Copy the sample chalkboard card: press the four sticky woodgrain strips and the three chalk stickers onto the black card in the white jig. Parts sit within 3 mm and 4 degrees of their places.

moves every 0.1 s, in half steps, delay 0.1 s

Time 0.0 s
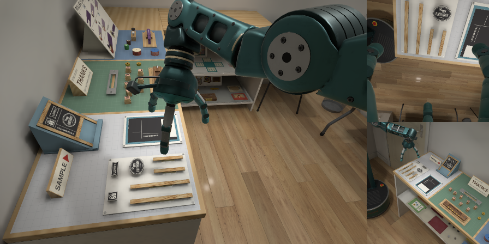C542 R504592351500600500522500598148t500416653i573542653m427542653e543524314

hold
B504500497
B514500490
B528500480
B542499470
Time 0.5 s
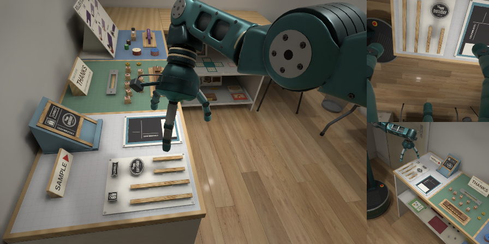C542 R506592354500600501523499597148t500416653i573542653m427542653e545524316

R507506513 B553498462
B561498456
R507502507 B565497455
B565497454
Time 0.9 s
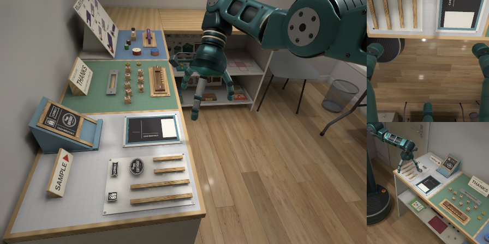C542 R527593385500600500534500594148t500416653i573542653m427542653e559524339

B561497457
B554498463
B544499470
R496498495 B532499479
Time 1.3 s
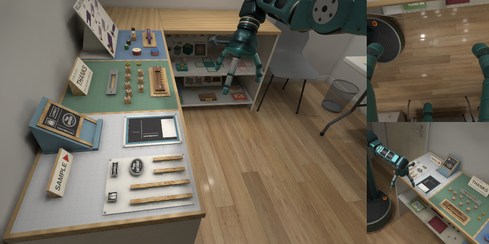C542 R554592414500600500545500589148t500416653i573542653m427542653e581524365

B517500488
R493496493 B507500499
B508500510
B517500521
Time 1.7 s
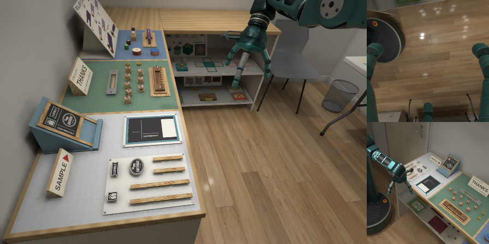C542 R561592421500600500547500588148t500416653i573542653m427542653e589524374

R499502502 B527500532
B535501542
R505506511 B544502551
B551503559
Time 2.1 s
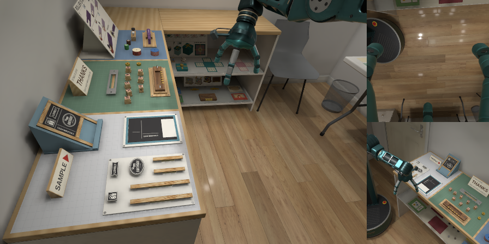C542 R552592426500600500538500592148t500416653i573542653m427542653e585523381

B558503566
B563504572
R497502500 B568505578
B571505582
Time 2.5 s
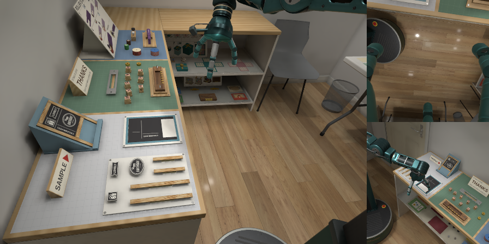C542 R533592435500600500520500598148t500416653i573542653m427542653e575523397

B573506583
B575506585
R496500498 B575506586
B573506583
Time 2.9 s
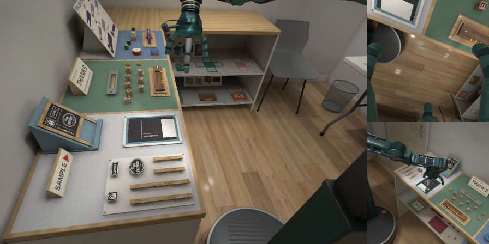C542 R508592442500600500496500600148t500416653i573542653m427542653e558523414

B571506581
B568505576
B564505571
B558504565
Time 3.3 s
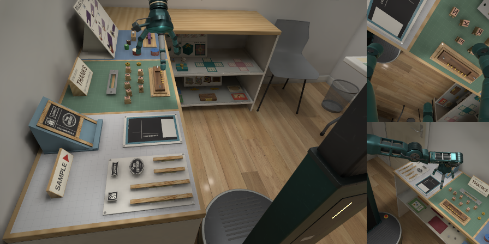C542 R484592443500600500473500596148t500416653i573542653m427542653e538523427

B551503558
B544503548
R502498498 B536502541
B527502530
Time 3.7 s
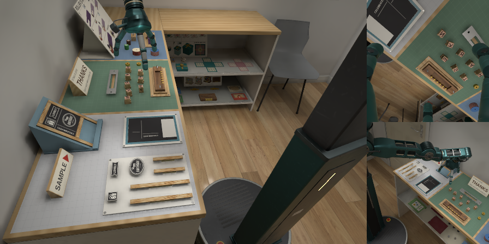C542 R466592439500600500458500591148t500416653i573542653m427542653e522523433

B518501519
B509501510
R504496500 B503501507
B501501514
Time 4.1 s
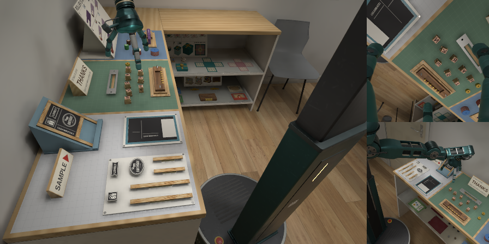C542 R461592439500600500454500589148t500416653i573542653m427542653e515523435

R502498498 B502501528
R498500496 B503501541
B504501551
R498502498 B505501560
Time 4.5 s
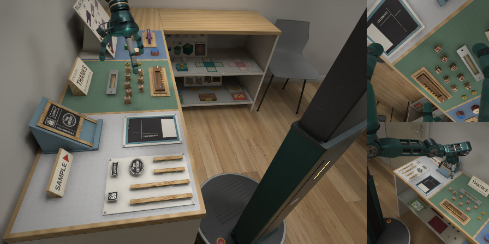C542 R458592428500600500447500585148t500416653i573542653m427542653e513523430

B505501568
B506501574
R500498498 B506502579
B506502581
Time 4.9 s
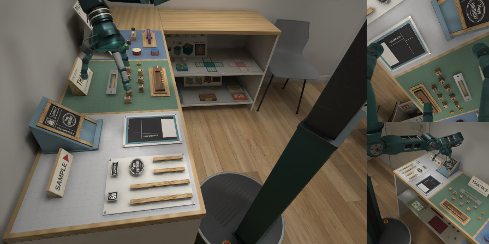C542 R453592400500600500431500572148t500416653i573542653m427542653e506524414

B506502582
B507502580
B506502577
B505502571
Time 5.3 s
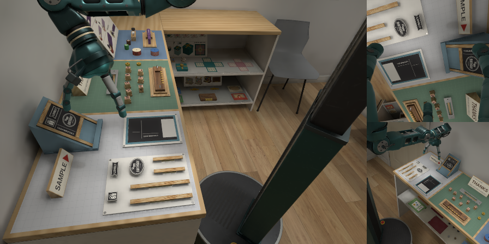C542 R453592367500600500416500554148t500416653i573542653m427542653e502523393

B504502565
B504502557
B503502547
B502502535
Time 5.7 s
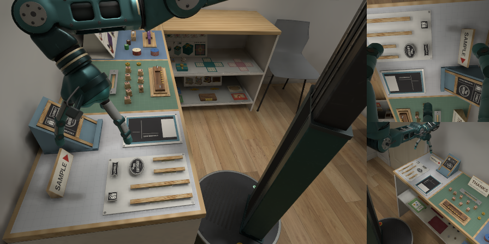C542 R459592342500600500408500539148t500416653i573542653m427542653e503523376

B501501523
R499500504 B500501511
hold
hold
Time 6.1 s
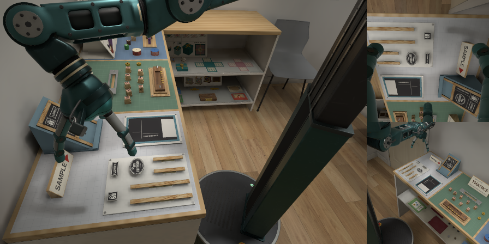C542 R462592335500600500406500534148t500416653i573542653m427542653e504523370

hold
hold
B500500500 E499500
E483502
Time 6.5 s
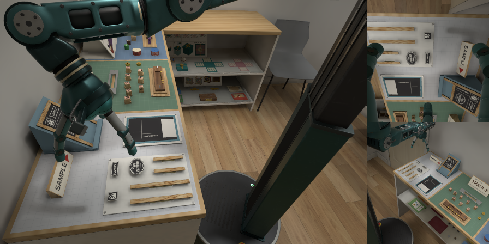C542 R462592335500600500406500533148t500416653i573542653m427542653e504523370

E455506
E420511
E395514
E388515
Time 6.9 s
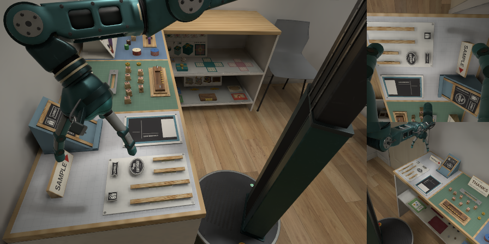C542 R462592335500600500406500534148t500416653i573542653m427542653e504523370

E402513
E434509
hold
hold
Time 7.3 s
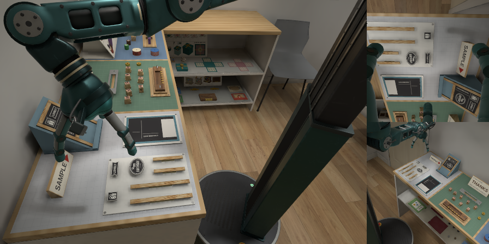C542 R462592335500600500406500534148t500416653i573542653m427542653e504523370

hold
hold
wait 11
R498504500502504502500t500502500i498499500m502499500
R494512497502508504500t500508500i493496500m507496500
